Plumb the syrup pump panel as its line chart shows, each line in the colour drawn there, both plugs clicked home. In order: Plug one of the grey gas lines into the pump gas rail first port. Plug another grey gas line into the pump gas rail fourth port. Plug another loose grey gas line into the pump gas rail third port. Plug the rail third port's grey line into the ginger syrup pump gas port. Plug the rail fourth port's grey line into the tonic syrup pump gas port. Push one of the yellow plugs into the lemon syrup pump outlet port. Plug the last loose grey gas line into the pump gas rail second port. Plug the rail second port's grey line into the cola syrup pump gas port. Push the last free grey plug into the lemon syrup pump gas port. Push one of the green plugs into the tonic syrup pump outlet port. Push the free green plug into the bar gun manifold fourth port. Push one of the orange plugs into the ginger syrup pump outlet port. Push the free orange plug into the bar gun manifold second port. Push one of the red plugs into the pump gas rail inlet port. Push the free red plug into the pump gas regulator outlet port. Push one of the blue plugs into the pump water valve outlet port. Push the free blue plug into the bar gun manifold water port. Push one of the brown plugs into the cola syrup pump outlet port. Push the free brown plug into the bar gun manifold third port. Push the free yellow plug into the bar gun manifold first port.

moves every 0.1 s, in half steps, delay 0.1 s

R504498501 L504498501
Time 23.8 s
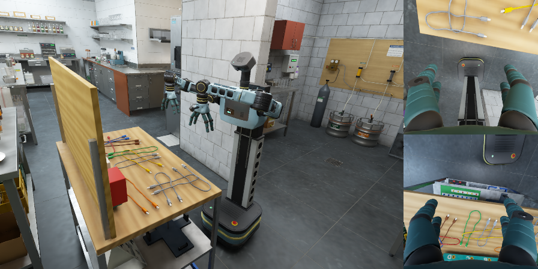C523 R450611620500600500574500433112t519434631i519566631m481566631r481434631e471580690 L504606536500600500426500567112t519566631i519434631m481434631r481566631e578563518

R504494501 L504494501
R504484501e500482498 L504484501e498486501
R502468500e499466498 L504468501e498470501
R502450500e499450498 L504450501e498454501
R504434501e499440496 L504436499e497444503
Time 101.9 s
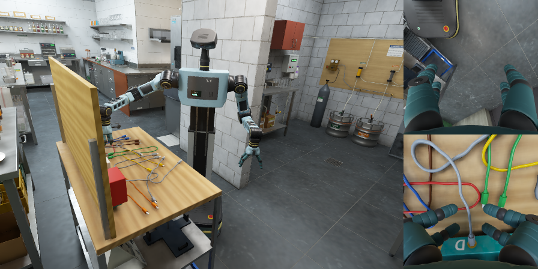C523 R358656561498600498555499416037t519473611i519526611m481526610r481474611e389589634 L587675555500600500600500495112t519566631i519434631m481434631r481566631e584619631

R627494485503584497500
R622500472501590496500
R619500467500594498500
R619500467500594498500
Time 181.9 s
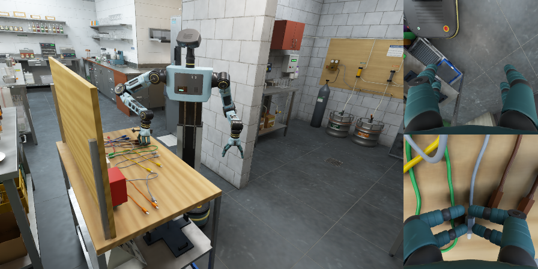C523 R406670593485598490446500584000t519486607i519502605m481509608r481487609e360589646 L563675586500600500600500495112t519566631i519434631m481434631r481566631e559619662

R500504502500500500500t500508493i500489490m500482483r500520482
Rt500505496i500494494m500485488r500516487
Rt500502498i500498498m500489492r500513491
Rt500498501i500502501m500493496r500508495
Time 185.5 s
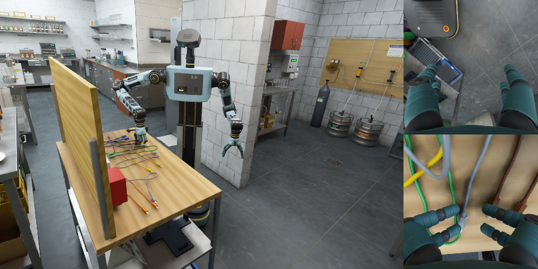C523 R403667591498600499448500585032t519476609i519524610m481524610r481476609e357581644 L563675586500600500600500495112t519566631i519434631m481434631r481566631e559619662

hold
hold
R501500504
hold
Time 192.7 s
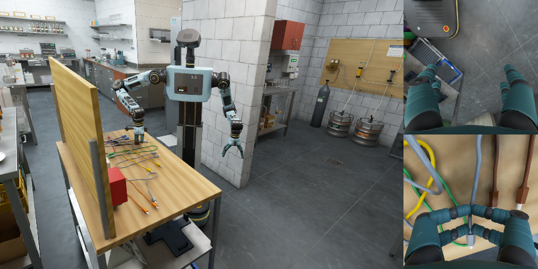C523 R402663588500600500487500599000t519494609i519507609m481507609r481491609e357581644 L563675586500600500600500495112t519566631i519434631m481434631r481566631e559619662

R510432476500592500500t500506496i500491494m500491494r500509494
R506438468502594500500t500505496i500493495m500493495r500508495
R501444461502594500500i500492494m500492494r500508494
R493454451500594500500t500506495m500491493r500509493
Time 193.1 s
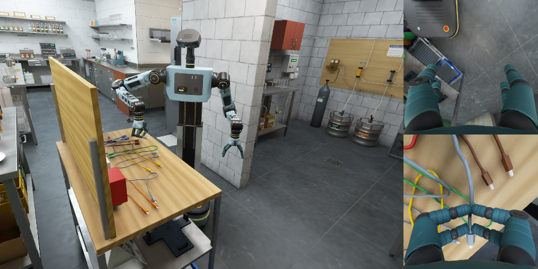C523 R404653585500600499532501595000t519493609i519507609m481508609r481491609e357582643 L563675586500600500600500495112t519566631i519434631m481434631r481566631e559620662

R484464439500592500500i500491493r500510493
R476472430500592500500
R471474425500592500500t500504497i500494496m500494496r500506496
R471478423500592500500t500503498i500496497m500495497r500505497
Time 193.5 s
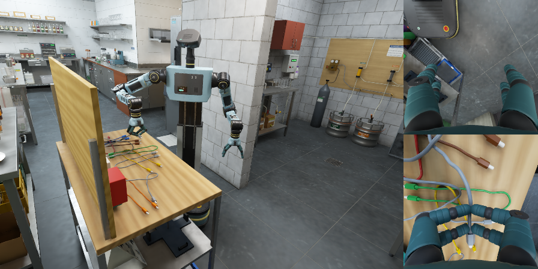C523 R402645575500600500580500559000t519493609i519507609m481508609r481491609e361589639 L563675586500600500600500495112t519566631i519434631m481434631r481566631e559620662

R469480425500592502500
R468484427500594502500m500495497r500505497
R466488428498594501500i500495496m500495496r500505496
R465494430498594501500i500495497m500495497
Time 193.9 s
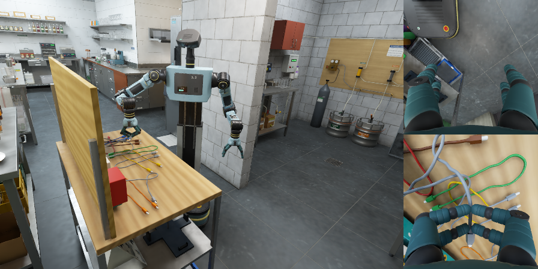C523 R396641562500600501599499510000t519493610i519508610m481508610r481490610e366596631 L563675586500600500600500495112t519566631i519434631m481434631r481566631e559620662

R463498431498592501500e526510451
R461500431500592502500t500504497i500494496m500494496r500506496e525504448
R457502430500592502500
R453508429500584502500t500505496i500493495m500493495r500507495
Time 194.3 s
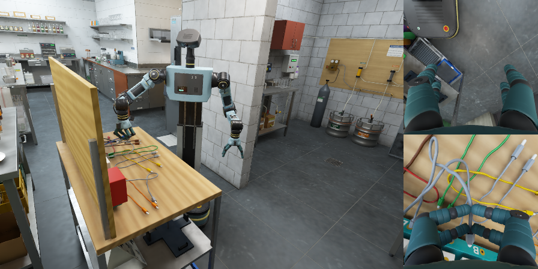C523 R390641550501600501591500458000t519493610i519508610m481508610r481490610e371599622 L563675586500600500600500495112t519566631i519434631m481434631r481566631e559619662

R445512429498568501500i500492494r500508494
R441518436498546501500m500492494
R444518450497524503500t500506496m500491494r500509494
R455516464497510503500t500506495i500491493m500491493r500509493
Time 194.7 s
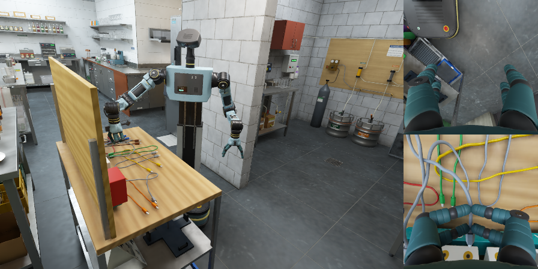C523 R382643538501600501565500424000t519493609i519508610m481508609r481491609e376599613 L563675586500600500600500495112t519566631i519434631m481434631r481566631e559619662

R468512478t500506496m500492494r500509494
R480508487t500504497i500495496m500495496r500505496
Rt500503498i500495497m500496497r500505497
R496500499
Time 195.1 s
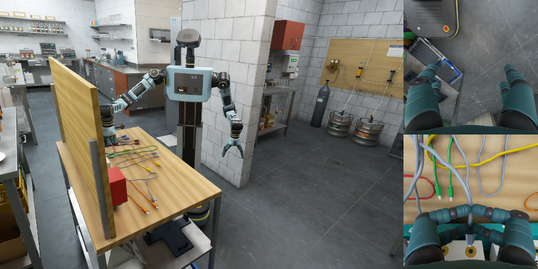C523 R376645533501600501562500421000t519493609i519508610m481508609r481491609e377597609 L563675586500600500600500495112t519566631i519434631m481434631r481566631e559619662

Ri500494496m500495496
Rt500504497m500494496r500506496
R500498502i500493495m500493496r500507495
Rt500505496m500493495
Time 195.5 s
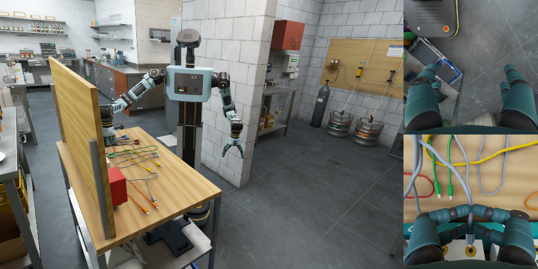C523 R375646532500600500562500422000t519493610i519508610m481508609r481490610e377597609 L563675586500600500600500495112t519566631i519434631m481434631r481566631e559619662

R496496499500498502500i500492494m500492495r500508495
R495494497498496501500t500506496m500492494r500509494
R491494494498496501500t500506495i500491493m500491493r500509493
R491496494498496501500t500506496m500492494r500509494
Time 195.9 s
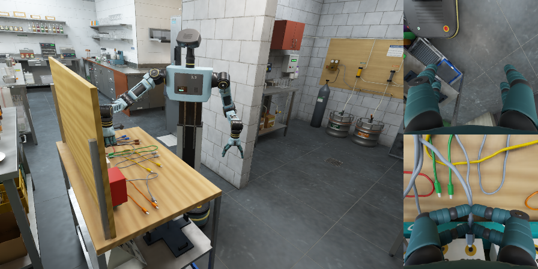C523 R375645532499600500563500422000t519493609i519508610m481508609r481491609e377597608 L563675586500600500600500495112t519566631i519434631m481434631r481566631e559619662

R489498493t500504497i500494496m500495496r500505496
R489500493t500503498i500495497m500496497r500505497
R489504493
R491504494t500504497i500494496m500495496
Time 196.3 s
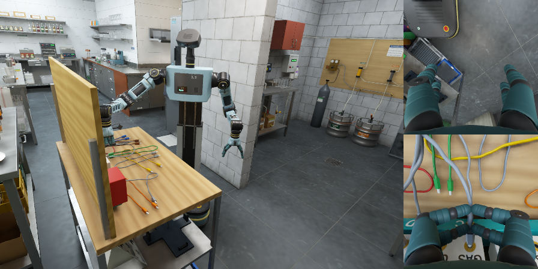C523 R373645530499600499564500423000t519493610i519508610m481508609r481490609e377596607 L563675586500600500600500495112t519566631i519434631m481434631r481566631e559619662

R491502494i500494495m500494496r500506496
R489498493i500493494m500493495r500507495
R487498493t500505496
R483500492i500492494m500492495r500508494
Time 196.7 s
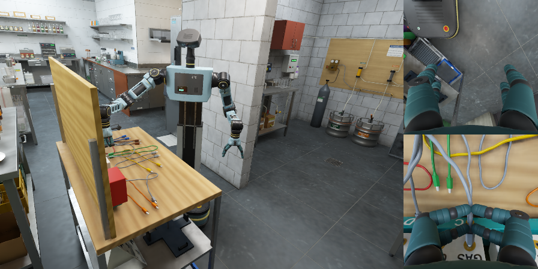C523 R372646529499600499564500423000t519493610i519508610m481508609r481490610e378595606 L563675586500600500600500495112t519566631i519434631m481434631r481566631e559619662

R484500490
R484498490m500493495r500507495
R482498489t500503498i500495497m500495497r500505497
R480500487
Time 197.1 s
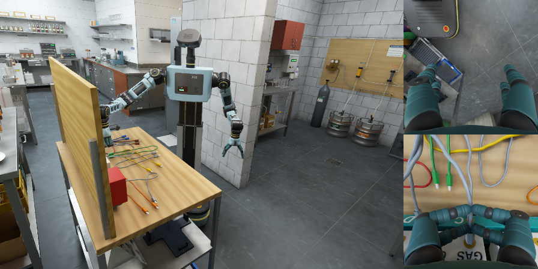C523 R370645528499600499564500424000t519493609i519508610m481508609r481490609e379594605 L563675586500600500600500495112t519566631i519434631m481434631r481566631e559619662

R477502484
R477502484i500495496
R477500486
R473502483
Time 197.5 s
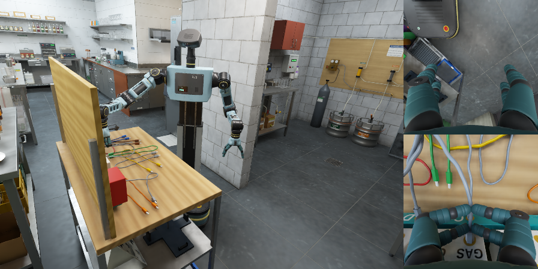C523 R369645527499600499564500424000t519493610i519508610m481508609r481490610e379594603 L563675586500600500600500495112t519566631i519434631m481434631r481566631e559619662

R493506494
R495504497t500503498
Ri500496497r500506495
Rt500503497i500495497m500494496r500507495
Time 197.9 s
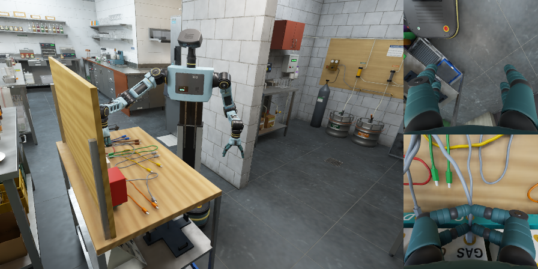C523 R369645527498600498564500423000t519494609i519507608m481508609r481490610e379594603 L563675587500600500600500495112t519566631i519434631m481434631r481566631e559619662

Rt500504497i500495496m500493496r500508495
Ri500494496m500493495
R491502496t500502499i500497498m500496498r500505497
R494500501
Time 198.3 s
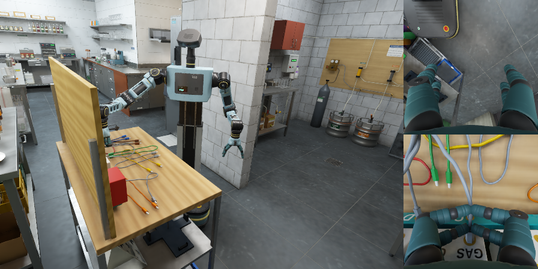C523 R369645527498600498564500423000t519494609i519506608m481508609r481490609e379594604 L563675586500600500600500495112t519566631i519434631m481434631r481566631e559619662

R501500506
R504502507
hold
hold
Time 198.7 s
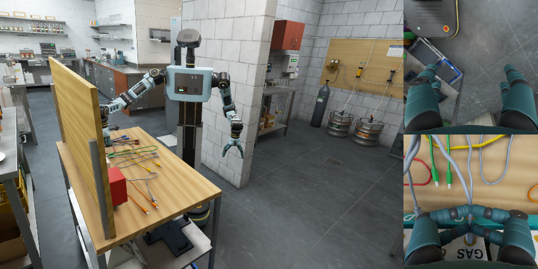C523 R369646527498600498564500423000t519494609i519506608m481508609r481490610e378594604 L563675586500600500600500495112t519566631i519434631m481434631r481566631e559619662

hold
hold
hold
R505498505t500500499i500499499m500498498r500503498
R507498506t500491501i500508501m500507500r500495500
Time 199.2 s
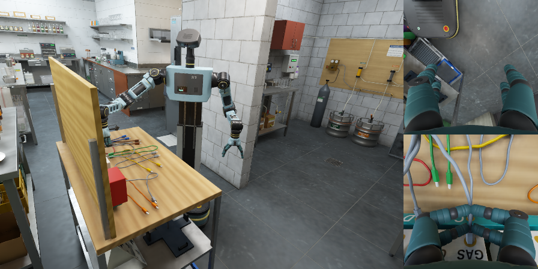C523 R369646528499600499564500423000t519494609i519506608m481508609r481490610e378594605 L563675586500600500600500495112t519566631i519434631m481434631r481566631e559619662

Rt500485501i500517502m500516501r500486501
Rt500482502i500519502m500517502r500484501
hold
R501496502
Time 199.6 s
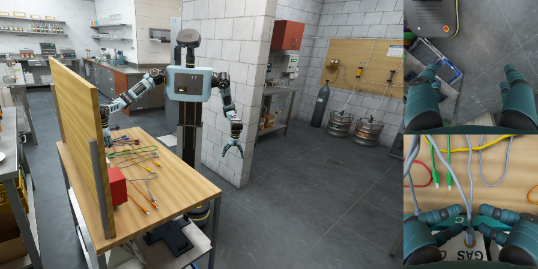C523 R370645528499600499564500423028t519478611i519522611m481522610r481478611e378595605 L563675586500600500600500495112t519566631i519434631m481434631r481566631e559619662

R501494502
R503490503
R505480505
R510468511
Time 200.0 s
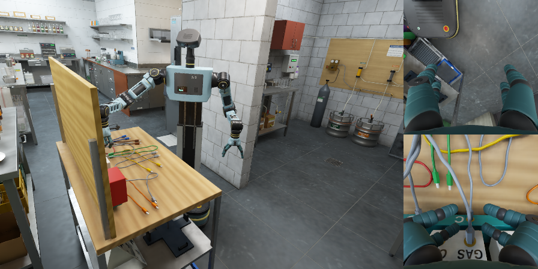C523 R370645528499600499564500423036t519474611i519526611m481526611r481474610e378595605 L563675586500600500600500495112t519566631i519434631m481434631r481566631e559619662

R534460529
R558458549502500499500
R570466558
R567474555503500497500
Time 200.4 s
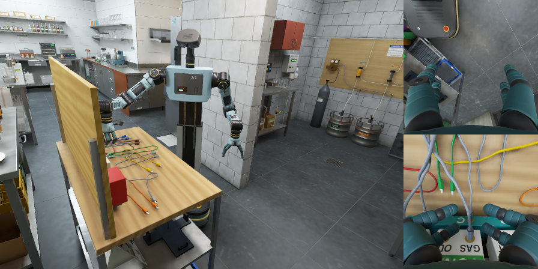C523 R376639533499600499564500423036t519474611i519526611m481526611r481474610e376596608 L563675586500600500600500495112t519566631i519434631m481434631r481566631e559619662

R553484544
R540488532e492502517
R524494520e492496508
R512496511502500499500
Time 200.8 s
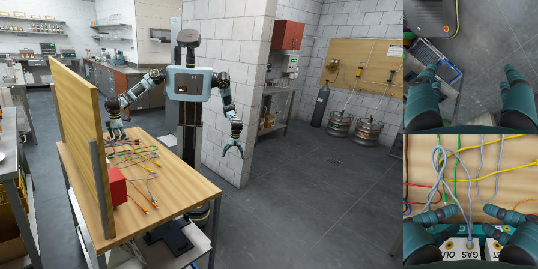C523 R385636540500600499564500423036t519474611i519526611m481526611r481474610e374598614 L563675586500600500600500495112t519566631i519434631m481434631r481566631e559619662

hold
hold
hold
B502503500
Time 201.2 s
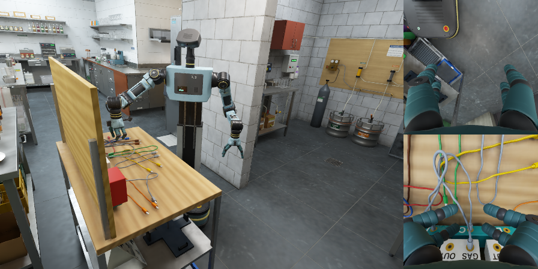C523 R385636541500600500564500423036t519474611i519526611m481526611r481474610e374597614 L563675586500600500600500495112t519566631i519434631m481434631r481566631e559619662

B510510500
B520520500
B530530499
B537538499
